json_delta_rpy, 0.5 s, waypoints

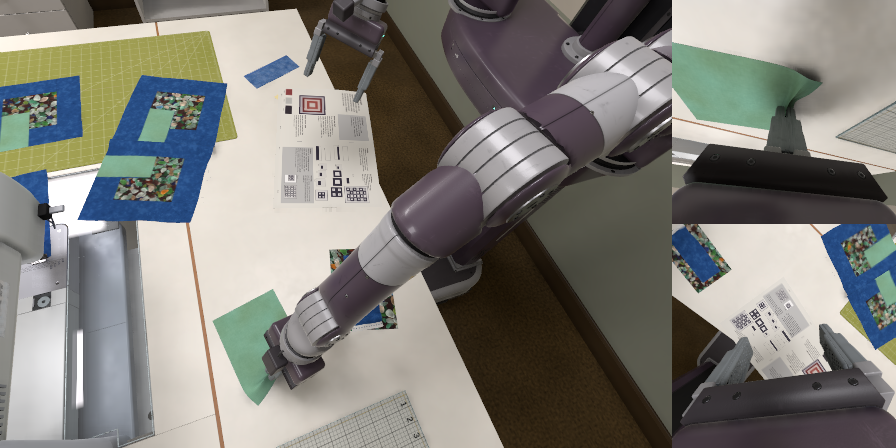R 391 -116 242, 37 17 -91, 74 -65 18, 94. L 626 316 19, 38 9 -92, -23 97 1, 2. Camera 602 391 676, -23 -43 -87, -94 32 9

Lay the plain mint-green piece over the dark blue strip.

{"right": {"position": {"x": -0.4, "y": 0.0, "z": 0.4}}, "left": {"position": {"x": 0.8, "y": -3.8, "z": 54.1}, "rotation": {"roll": 0.0, "pitch": -0.1, "yaw": 0.2}, "grip": 0.05}}
